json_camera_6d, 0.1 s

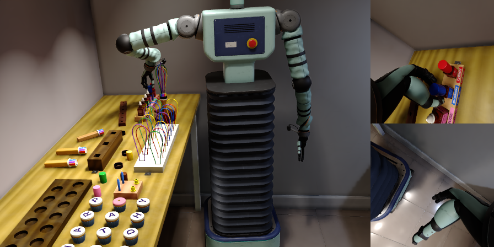R 625 181 2219, -21 91 -35, 33 41 85, 81, tips 13 -10 103, 18 89 104, 3 90 105. L -204 -211 2334, 22 94 25, 74 0 -67, 36, tips 13 -15 104, 20 -63 105, 5 -63 105. Base. Camera 1588, -6 -93 -37
{"right": {"position": [0.625, 0.181, 2.219], "rotation": [-0.921, -0.064, 0.385, 0.328, 0.408, 0.852], "gripper": 0.081, "thumb": [0.013, -0.010, 0.103], "index": [0.018, 0.089, 0.104], "middle": [0.003, 0.090, 0.105]}, "left": {"position": [-0.204, -0.211, 2.334], "rotation": [0.634, -0.330, 0.699, 0.742, 0.004, -0.670], "gripper": 0.036, "thumb": [0.013, -0.015, 0.104], "index": [0.020, -0.063, 0.105], "middle": [0.005, -0.063, 0.105]}, "base": [0.000, 0.000, 0.000]}

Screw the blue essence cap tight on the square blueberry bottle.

{"right": {"position": [0.625, 0.180, 2.219], "rotation": [-0.921, -0.066, 0.384, 0.326, 0.408, 0.853], "gripper": 0.081, "thumb": [0.013, -0.010, 0.103], "index": [0.018, 0.089, 0.104], "middle": [0.003, 0.090, 0.105]}, "left": {"position": [-0.205, -0.210, 2.333], "rotation": [0.641, -0.321, 0.697, 0.738, 0.008, -0.675], "gripper": 0.029, "thumb": [0.013, -0.020, 0.104], "index": [0.020, -0.059, 0.105], "middle": [0.005, -0.059, 0.105]}, "base": [0.000, 0.000, 0.000]}
